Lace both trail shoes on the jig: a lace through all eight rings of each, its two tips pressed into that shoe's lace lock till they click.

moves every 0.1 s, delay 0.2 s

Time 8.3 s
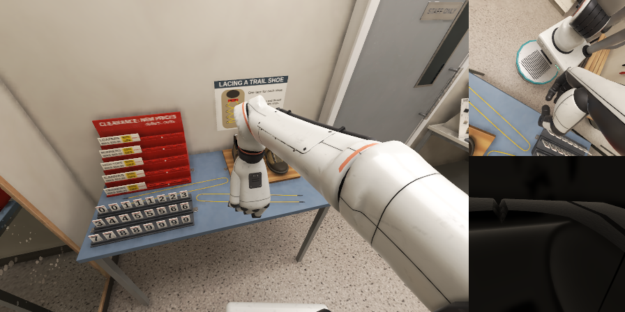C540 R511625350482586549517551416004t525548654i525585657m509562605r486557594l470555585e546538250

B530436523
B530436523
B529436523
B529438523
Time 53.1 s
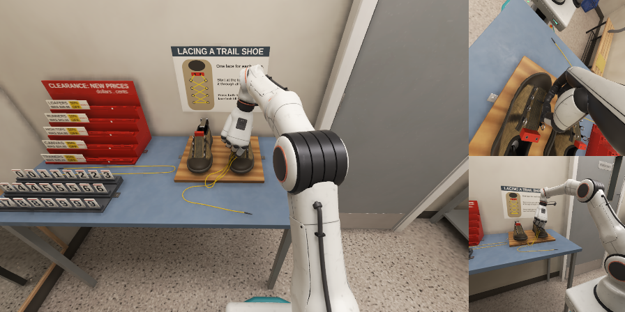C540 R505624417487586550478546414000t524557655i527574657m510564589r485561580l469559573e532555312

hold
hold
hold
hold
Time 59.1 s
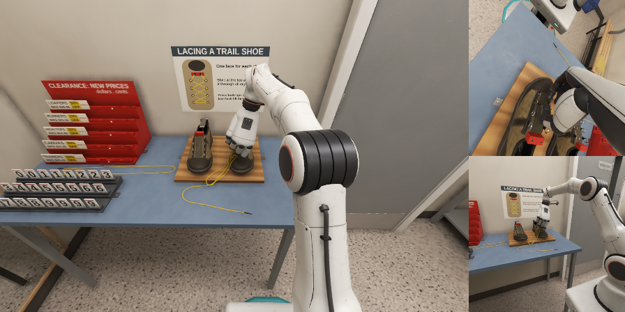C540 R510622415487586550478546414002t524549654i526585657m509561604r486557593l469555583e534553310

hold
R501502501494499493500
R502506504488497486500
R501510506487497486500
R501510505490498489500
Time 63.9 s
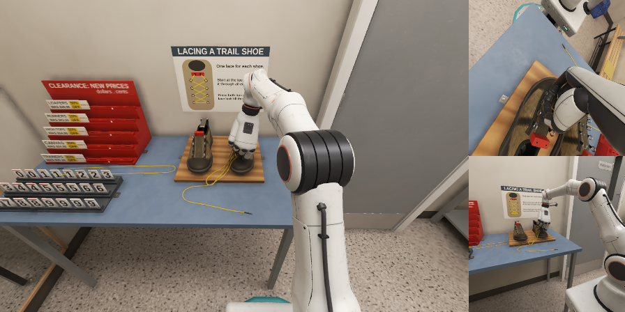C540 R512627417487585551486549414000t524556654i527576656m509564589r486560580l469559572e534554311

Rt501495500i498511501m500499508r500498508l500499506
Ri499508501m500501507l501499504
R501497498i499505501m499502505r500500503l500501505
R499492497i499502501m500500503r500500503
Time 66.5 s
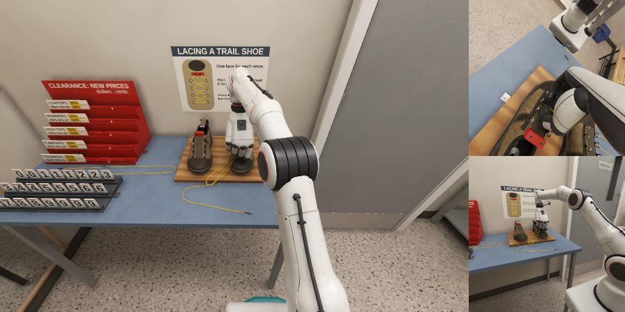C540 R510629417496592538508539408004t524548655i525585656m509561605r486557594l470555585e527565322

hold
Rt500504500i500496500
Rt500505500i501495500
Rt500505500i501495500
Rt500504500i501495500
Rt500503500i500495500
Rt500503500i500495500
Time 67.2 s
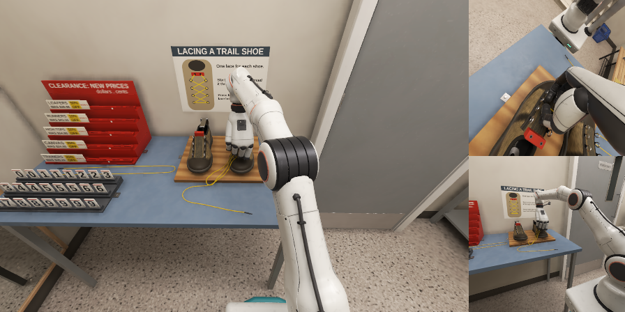C540 R510629417496592538508539408000t524553655i526580657m509561605r486557594l470555585e527565322

Rt500504500i500495500
Rt500504500
Rt501504497i501495497m500500499r500500499l500501499
Rt502510493i503489492m500500496r500500496l500501497
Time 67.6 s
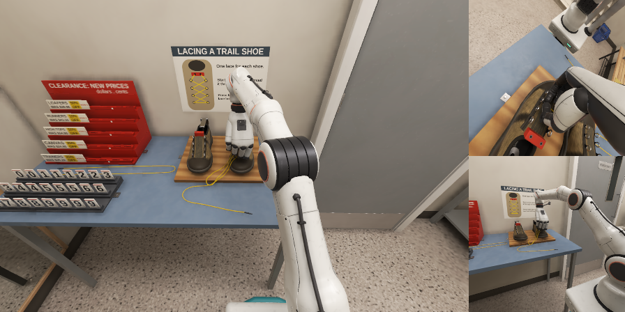C540 R510629417496592538508539408000t524557655i526576658m509561605r486557594l470555585e527565322

Rt503517489i504483488m500500495l501500496
Rt502519489i503482489m500500495r500500496l501501496
Rt502518490m500500495r500500496l501501496
Rm500500496r500500496
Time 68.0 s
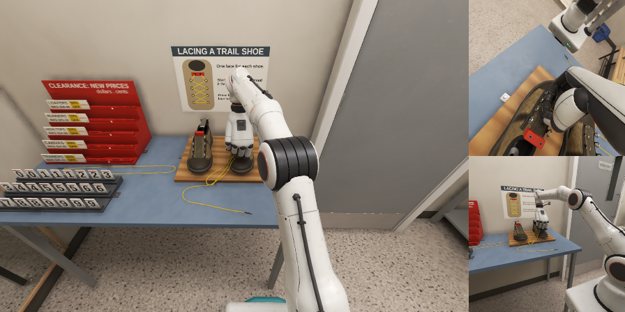C540 R510629417497592538508539408000t525557654i527575656m509562600r486557590l470556581e527565322

Rt502516491i503484491m500500496r500501496l500501497
Rt501513493i502487493m500500496r500501496l500501497
Rt501511494i502488494m500501497r499501497
hold
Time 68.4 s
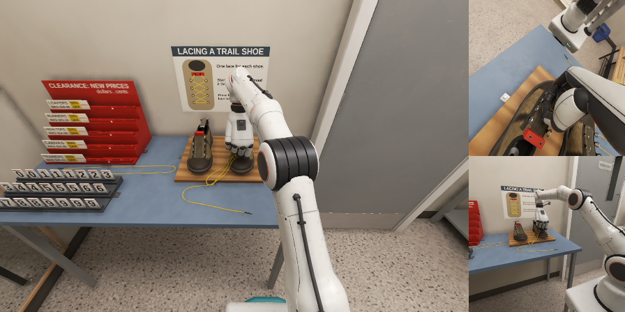C540 R510628417497592539508539408000t525558654i526575656m509562595r486558585l470557577e527565322

Rt501509495i501490495m500501500r499502499
Rt501507496i502492496m500500502r500501501l500500501
hold
Rt500504498i500495498m500500503r500500502l501499502
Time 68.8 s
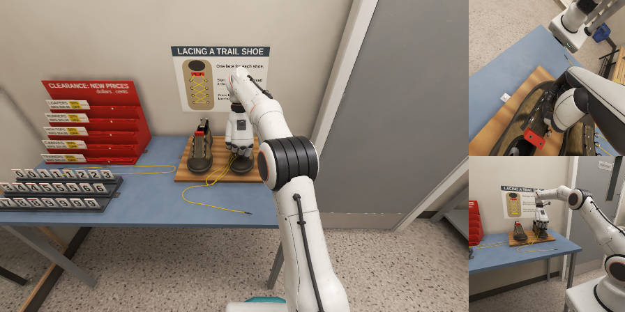C540 R510628417497592538508539408000t525558654i527575657m509563593r486559583l469558575e527565322

Rt500503498i500496498m500500504r500500503l501499503
R502499500
R501497499m499500503r500499503l501499502
R502495498501501501500m499500502
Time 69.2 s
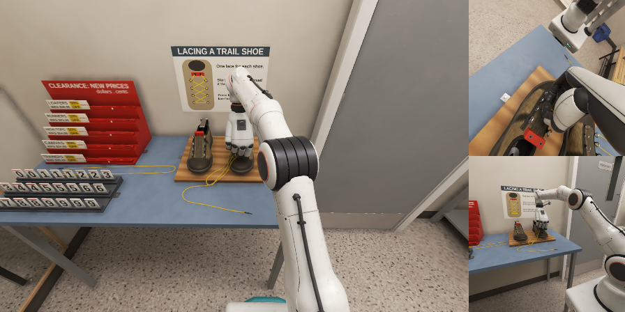C540 R510628417497592538508539408000t525557655i526575656m510562597r486559587l470557579e527565322

R504496497504504506500m500500502l500500501
R505498497506507510500
R506498498508509513500
R507499498508509514500t501504498i501495498
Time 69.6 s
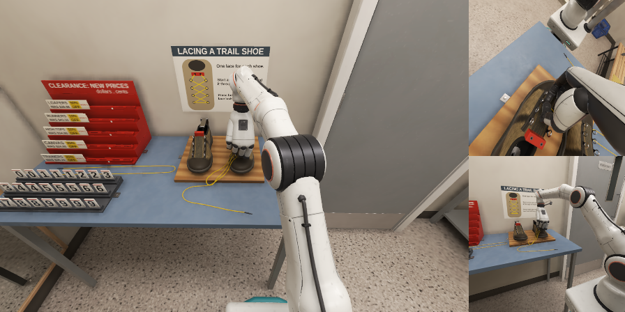C540 R511627417492590543500543410000t524557654i526575656m509562599r486558588l469556580e530560317

R506499498505505509500t501505498m500500499r500501499l501500499
Ri501494497
Rt501506497i501494497
Rt501507497i501493497
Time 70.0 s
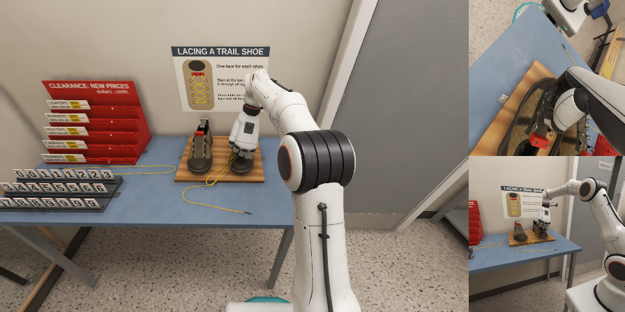C540 R512627417485585551486549414000t524557655i527575657m509562599r486558588l470556579e534554311

Rt501505498i501495498
Rt500501499i500499499
Rt500499500i500501500
Rt500498500i500502500
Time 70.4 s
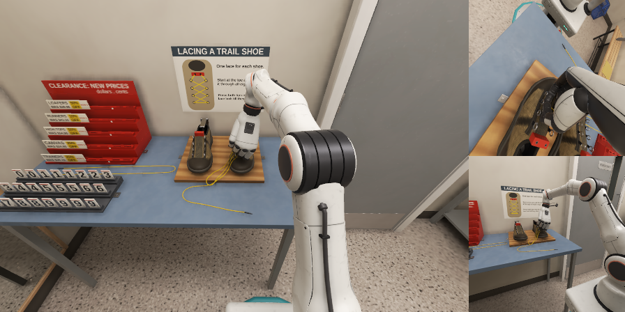C540 R512627417485585551486549414000t524557655i526575657m510562598r486558588l470556579e534554311

Rt500497500i500503500
R502499499t500497500
Rt501493500i499509500m500500502r500500502l500500501
Ri498511500m500500503r500500503l500500502
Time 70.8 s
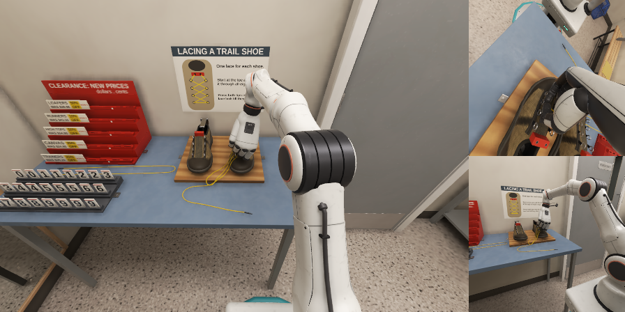C540 R512627417485585551486549414000t524554655i526577656m510562598r486558588l470556579e534554311

Rt500496500i498511500m499500503l500499503
Rm499500503r499500503l500500502
R501498498i499504501m499500503l500500502
R499493496t501499500m500500503r500499502l501500502
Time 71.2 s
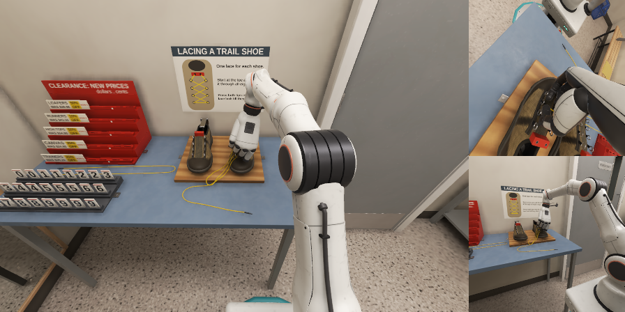C540 R512627417485585551486549414004t524549654i525587656m509562602r486558591l469556582e534554311

R497489495t501501500i500502500r500499502
R494488495t501504499i501497499m500500499r500499500l501500500
R494490496t501507497i501493497m500500496r500500496l500500496
R496494498t500499500i500498500m500500501r500500501l500500501
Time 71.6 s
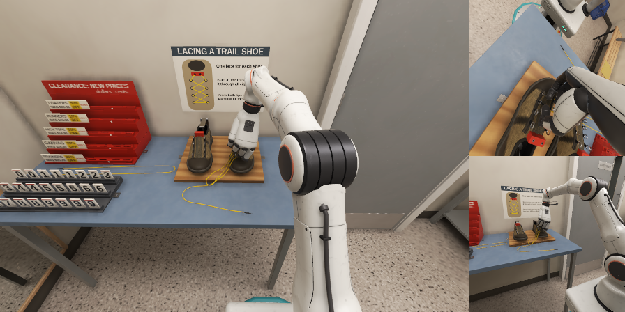C540 R510624415485585551486549414004t525550654i525589656m509562604r486557593l470556584e534553310

Rt500499500i499500500m500500502r500500502l500500502
Rt499495502i499502502m500500503
R501499499t500499500i500499500
Rt500503499i501495499m500500498r500500497l501500498
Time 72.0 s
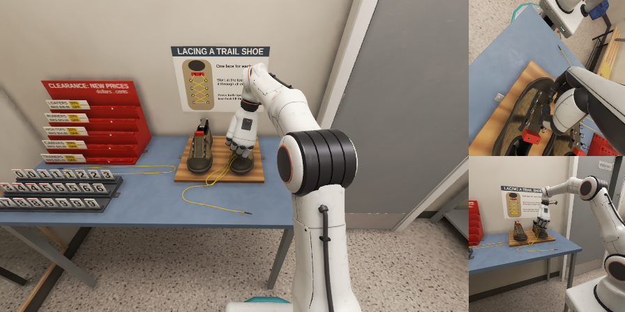C540 R509622415485585551487549414003t525549654i525587656m509561605r486557594l469556584e533553309

Rt500499500i500498500m500501501r500500501l501500500
Rt500498501r500500501
hold
R501500500499500498500
R502504502495498492500
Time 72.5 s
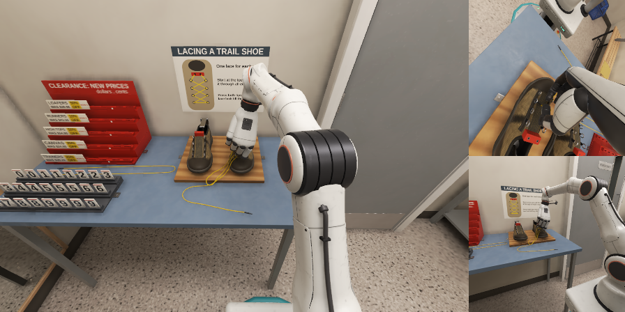C540 R509622415485585551486549414003t525549654i525585657m509562605r486557594l470556584e533553309

R502509504491497487500
R501511505491498487500
R501510504494498490500
R502509503
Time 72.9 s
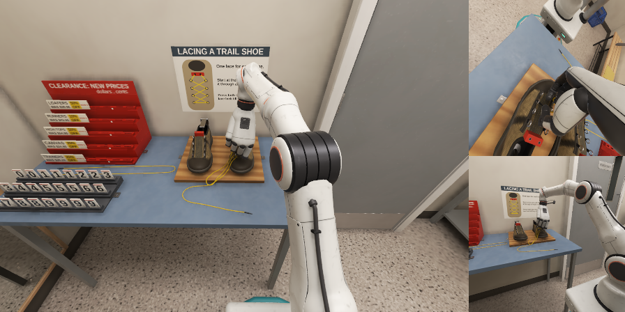C540 R510625416495590542495542409004t525548654i525586657m509562605r486557594l470556584e529562319

R501507502499500498500
R501503500
hold
hold
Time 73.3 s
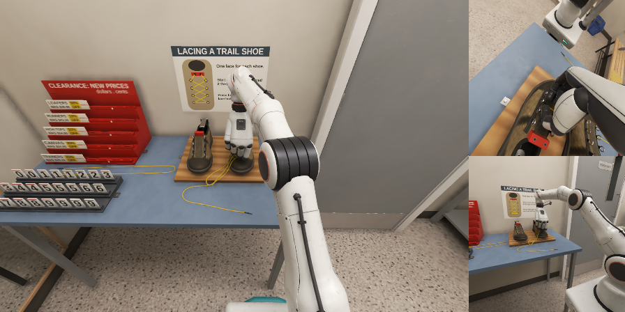C540 R511629417501592538499538408004t525548655i525585656m509562605r486557594l470556584e527566323

Rt500504500i501496500
Rt500505500i501495500
hold
Rt500503500i500495500
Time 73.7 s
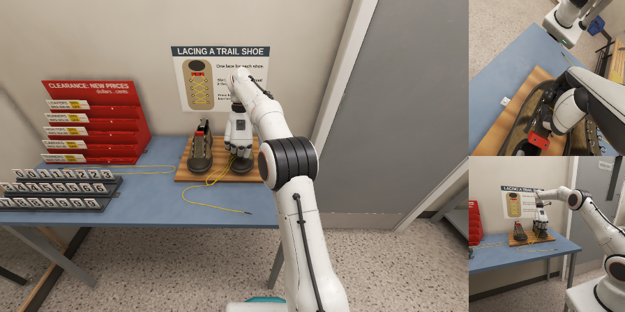C540 R511629417501592538499538408000t525551655i526582656m509562605r486557594l470556584e527566323

Rt500503500i500495500
Ri500495500
Rt500504500i501495500
Rt500504500
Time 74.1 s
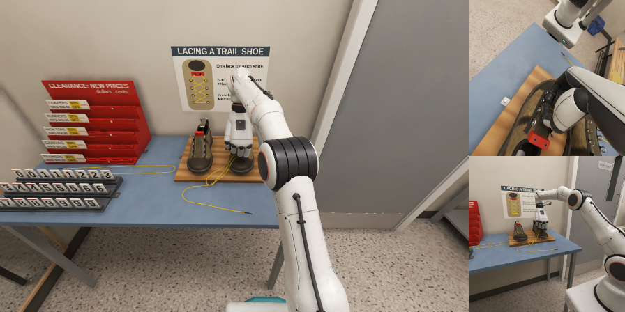C540 R511629417501592538499538408000t525555655i526577657m509562605r486557594l470556584e527566323

Rt500500499i500499500
Rt500502498i500496498m500500498r500500498l500500499
Rt500504498i500495498m500500497r500500497l500500498
Ri501495498m500500496r500500496l500500497
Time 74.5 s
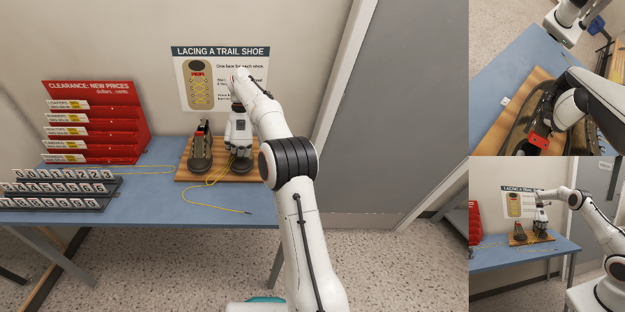C540 R511629417501592538499539408000t525556654i526575657m509562605r486557593l470556584e527566323

Ri501496498
Rr500501498
hold
hold
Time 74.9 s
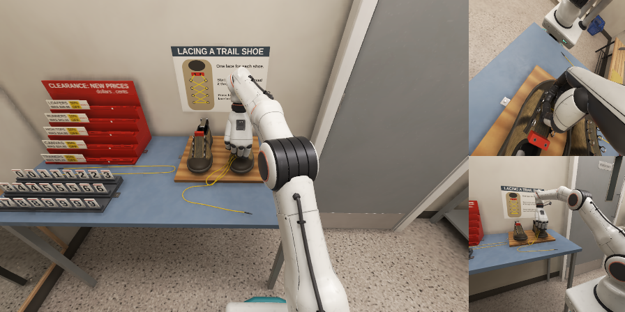C540 R511629417501592539499539408000t525556655i527575657m509562601r486558589l470556581e527565323

R496496500
R491492501
R490485501
R494481502
R497486501
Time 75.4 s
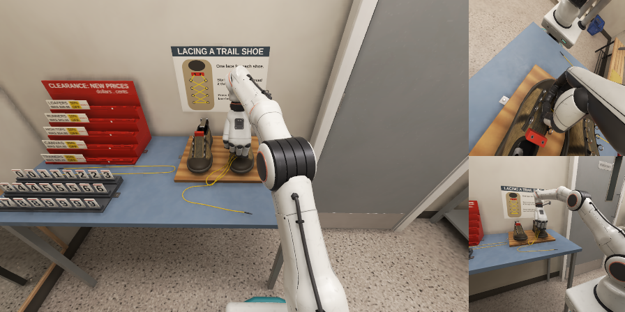C540 R508626417501592539499539408000t524557655i527574657m509562601r486558589l470556581e526567324

Rt501505497i501495497m500500498r500500499l501501499
hold
Rt501506497i501494497m500500498r500500498l500501498
R501499499
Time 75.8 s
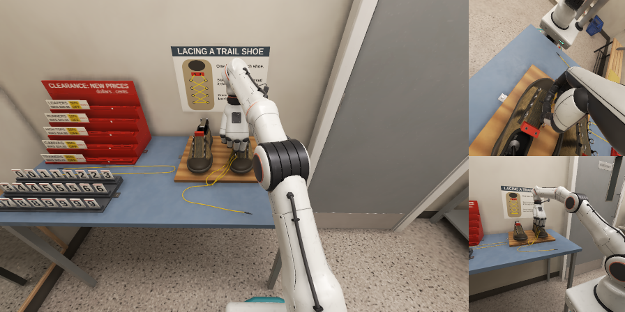C540 R507622418501592538499538408000t524557655i527574657m509562600r486558589l470556581e525569325

Rt501508496i501493496m500500498
hold
Ri501492495m500500498r500501499l501500499
R501497498t502509495i502491495r500501498
R501486496
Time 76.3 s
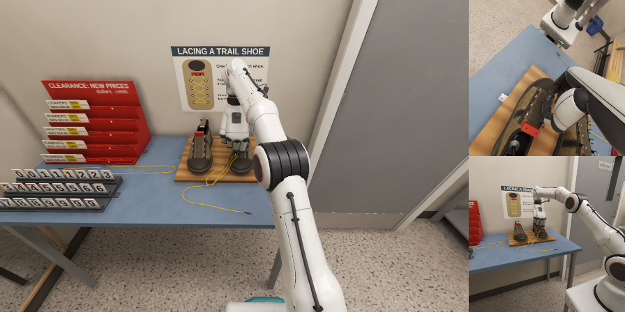C540 R507622418501592538499538408000t524557655i527574657m509562597r486558587l469557579e525569325

R501475493500499500500t502511495i502490495m500500499l500500499
R499474490500494498500
R497481488499487495500t502512494i501489494m500500498r499501499l500500498
R494491485498475491500
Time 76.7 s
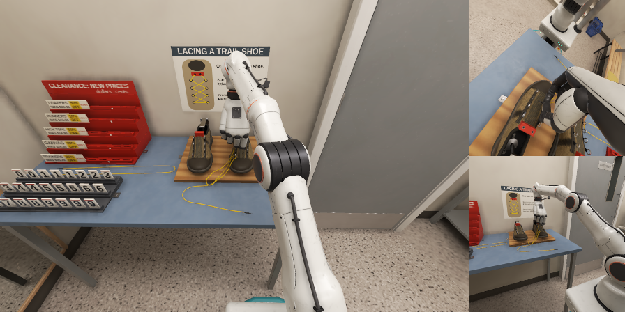C540 R507614416500592539503539408000t525557655i527574657m509562596r486559585l469557578e525568324

R493499483497465488500t502513493i502488493r500501498l501501499
R491503480496460485500
R490504479495457484500t502514492i502487492m500501499l500501499
R490504479495456485500
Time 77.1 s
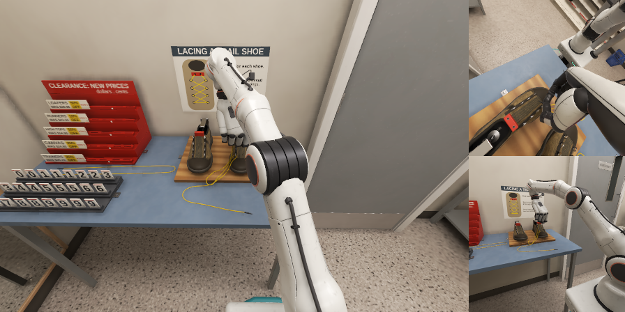C540 R503612409497594535552531420000t525557655i529574657m509562595r486560584l470558576e519561316

R491503480496455486500t502515491i501486491m500500498r499500499l500500499
R491503480496455487500
R490503480495454488500t503516490i502485490m500500498r500500498l501500499
R490503482494454490500
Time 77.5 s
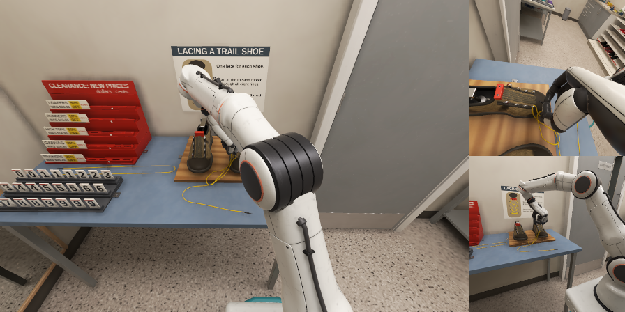C540 R498614401496596526595511472000t524557655i526574657m509563593r485560583l469558575e518549299

R491502482494454491500t504517490i504484490r500501498
R491502482494454492500
R490502483494454494500t503519489i503483489m500501499l500501499
R491505484494453495500
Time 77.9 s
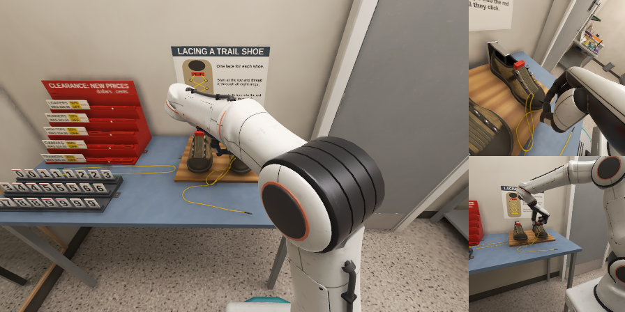C540 R494616393497599514591497541000t524557655i526574657m509563591r486560581l469558574e525541281

R493508485494453496500t504520488i504482488m500501498r500501499
R495511489496455498500
R496513491497456500500
R498513493498462501500
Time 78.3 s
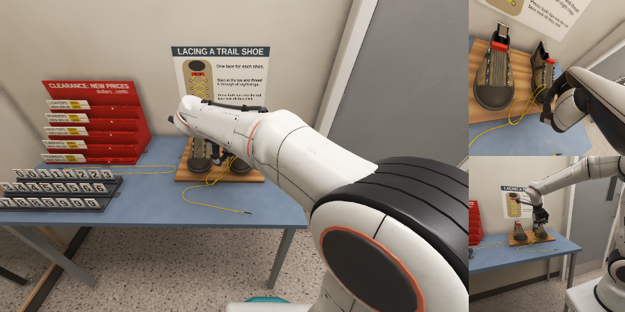C540 R490620387500600502543498590000t524557655i527574657m509564590r486561581l469559573e535538268

R499512495499469502500
R499511496499473502500
R499510496500474502500
R499510496501475502500
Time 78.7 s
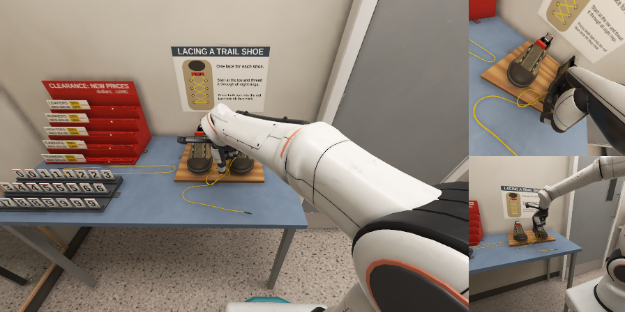C540 R488626384501600498493502600000t524557655i527574657m510564589r486561581l469559573e539537262

R500509496501478501500
R500509497501478501500
R499510497501478501500
R499510496502477501500
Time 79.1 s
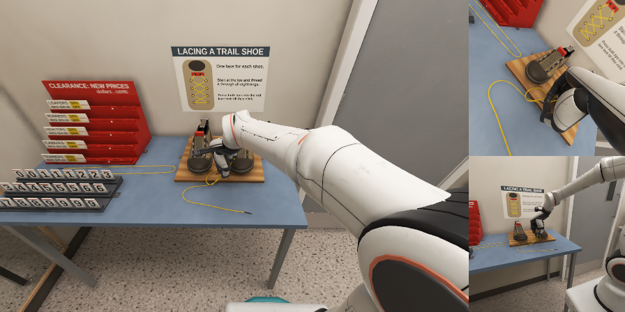C540 R488630383502600499458502591000t524557655i527574657m510564589r486561581l469559573e539537262

R499510496502477502500
R499510496502478502500
R497511495502478501500
R495512490502478501500
